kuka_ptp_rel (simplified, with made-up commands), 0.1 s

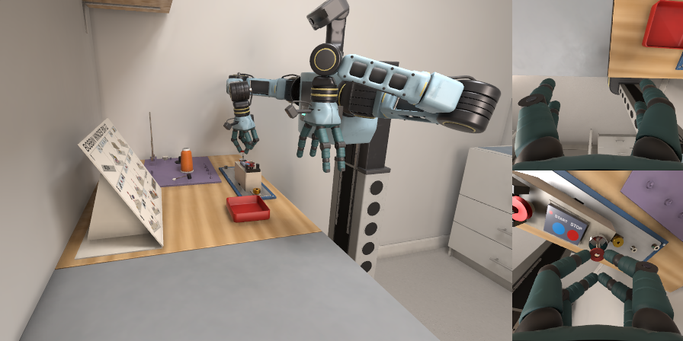R joints 94 50 -94 131 -81 94 -38, 313 -150 132, -15 -8 -99, 48 -88 0, 16, tips 18 -16 130, 19 15 130, -19 7 127, -19 -7 127. L joints 96 103 -75 138 -75 106 -54, 285 361 219, 0 0 -100, 0 -100 0, 112, tips 19 66 131, 19 -66 131, -19 -66 131, -19 66 131. Torso joints 679. Base. Camera 658 1001 406, -30 -91 -29, -95 31 2

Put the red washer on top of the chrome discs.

R: PTP_REL {A1 -0.06, A2 0.10, A3 -0.05, A4 0.06, A5 -0.10, A6 0.01, A7 -0.28}
R: GRIP(0.8)
